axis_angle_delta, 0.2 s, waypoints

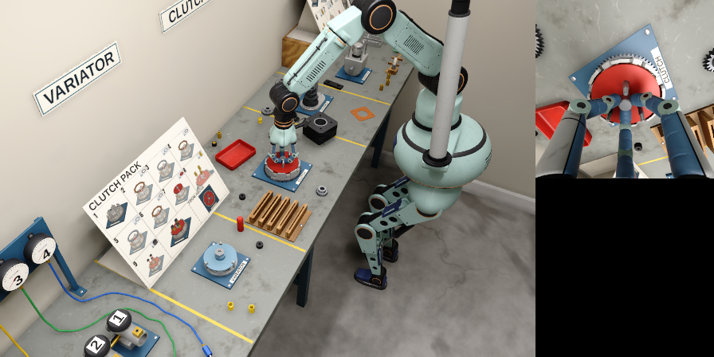R 367 377 63, 1 -2 -100, -50 87 -2, 14, tips 0 -15 146, 14 10 147, -11 8 147. Base. Camera -121 1419 1111, 33 -63 -71, -88 -47 0

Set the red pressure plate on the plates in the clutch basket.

position: 0.0 0.0 1.5; gripper: 1.9; thumb: 0.0 -0.4 0.0; index: 0.3 0.1 0.0; middle: -0.3 0.1 0.0
base: 0.0 0.0 0.0
